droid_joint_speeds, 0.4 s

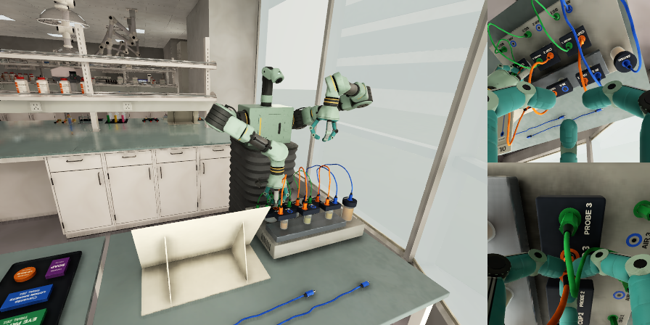R joints 106 30 -126 117 -112 67 97, 439 -138 137, 6 2 -100, -86 51 -4, 8, tips 0 -12 131, 10 6 132, -10 6 132. L joints 117 26 -88 100 -101 115 129, 440 71 418, 1 -9 -100, -2 100 -9, 30, tips 0 23 133, 20 -11 133, -20 -12 132. Torso joints 417. Base. Camera 1240 -648 658, -87 37 -33, 38 92 4

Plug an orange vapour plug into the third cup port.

[-0.06, -0.01, -0.02, -0.03, -0.06, -0.03, 0.03, 1.00, 0.000, 0.000, 0.000, 0.000, 0.000, 0.000, 0.000, 0.000, 0.000, 0.00, 0.00, 0.00, 0.00, 0.00, 0.00, 0.00, 0.79, 0.000, 0.000, 0.000, 0.000, 0.000, 0.000, 0.000, 0.000, 0.000, 0.000, 0.000, 0.000, 0.000]
